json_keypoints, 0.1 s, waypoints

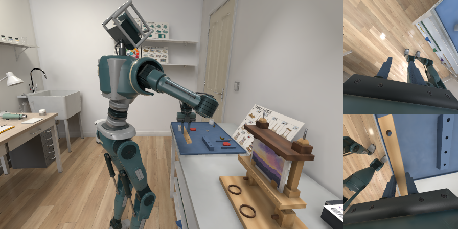R 314 -240 118, 1 -1 -100, 83 -56 1, 25. L 329 333 297, -1 0 -100, 0 -100 0, 46. Base. Camera -411 -938 514, 63 73 -28, 76 -65 3
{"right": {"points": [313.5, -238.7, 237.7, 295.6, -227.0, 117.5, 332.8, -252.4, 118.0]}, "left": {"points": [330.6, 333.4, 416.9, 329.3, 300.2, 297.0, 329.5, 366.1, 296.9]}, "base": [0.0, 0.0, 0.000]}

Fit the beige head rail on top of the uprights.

{"right": {"points": [310.0, -263.1, 255.7, 301.8, -257.3, 135.7, 318.3, -268.6, 135.7]}, "left": {"points": [330.4, 333.5, 416.4, 329.1, 300.4, 296.4, 329.4, 366.2, 296.3]}, "base": [-0.1, -0.1, 0.000]}
